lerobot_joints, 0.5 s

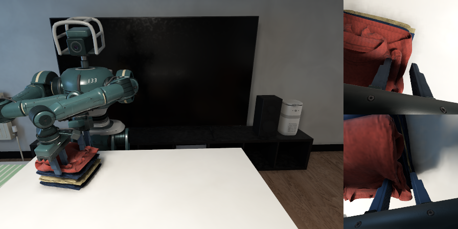R joints 84 4 -82 103 -106 94 16, 379 84 948, 19 10 -98, -97 17 -17, 35. L joints 101 9 -108 60 -66 90 -51, 531 54 948, -17 3 -98, 97 -15 -17, 35. Torso joints 362. Base. Camera 1194 440 1373, -94 2 -33, 2 100 -1
{"right_j1.pos": 84.0, "right_j2.pos": 4.5, "right_j3.pos": -81.9, "right_j4.pos": 103.0, "right_j5.pos": -106.1, "right_j6.pos": 94.3, "right_j7.pos": 15.8, "right_grip.pos": 32, "left_j1.pos": 101.0, "left_j2.pos": 8.8, "left_j3.pos": -107.9, "left_j4.pos": 60.1, "left_j5.pos": -66.1, "left_j6.pos": 89.5, "left_j7.pos": -50.8, "left_grip.pos": 32, "t1.pos": 362.0, "forward.pos": 0.0, "left.pos": 0.0, "turn_left.pos": 0.0}

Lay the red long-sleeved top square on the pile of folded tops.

{"right_j1.pos": 84.0, "right_j2.pos": 4.1, "right_j3.pos": -81.9, "right_j4.pos": 103.9, "right_j5.pos": -106.0, "right_j6.pos": 94.6, "right_j7.pos": 17.1, "right_grip.pos": 32, "left_j1.pos": 106.5, "left_j2.pos": 4.7, "left_j3.pos": -120.9, "left_j4.pos": 57.0, "left_j5.pos": -53.6, "left_j6.pos": 84.3, "left_j7.pos": -55.7, "left_grip.pos": 33, "t1.pos": 361.7, "forward.pos": 0.0, "left.pos": -0.1, "turn_left.pos": 0.0}
